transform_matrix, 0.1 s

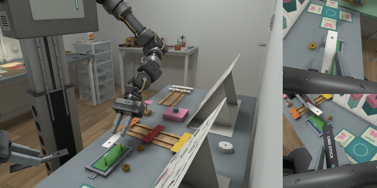R 473 -292 144, 21 76 -62, 96 -27 0, 27. L 477 -19 99, 24 -75 -61, -95 -30 0, 27. Base. Camera 990 -407 487, -66 65 -37, 71 70 -3
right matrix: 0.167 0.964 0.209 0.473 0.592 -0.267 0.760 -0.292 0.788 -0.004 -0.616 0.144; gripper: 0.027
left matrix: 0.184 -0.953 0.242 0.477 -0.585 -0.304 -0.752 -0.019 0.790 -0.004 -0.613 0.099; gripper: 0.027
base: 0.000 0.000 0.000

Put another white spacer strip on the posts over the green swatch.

right matrix: 0.167 0.964 0.209 0.472 0.592 -0.267 0.760 -0.291 0.788 -0.003 -0.615 0.144; gripper: 0.022
left matrix: 0.169 -0.961 0.217 0.484 -0.594 -0.275 -0.756 -0.041 0.787 -0.001 -0.617 0.080; gripper: 0.021
